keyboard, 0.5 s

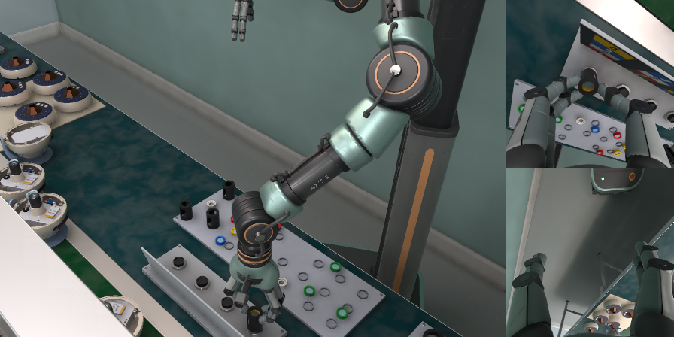R -20 627 1512, 0 100 0, -23 0 -97, 126, tips 0 -75 146, 12 74 147, -12 74 147. L 8 834 649, 0 100 0, -94 0 35, 21, tips 0 19 145, 12 -21 146, -12 -17 146. Base. Camera 893, 0 61 79, 100 -1 0

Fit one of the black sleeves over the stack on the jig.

L> d3 f1 s1 e59 x14 thumb 0 4 2 index 0 -1 0 middle 0 -4 1
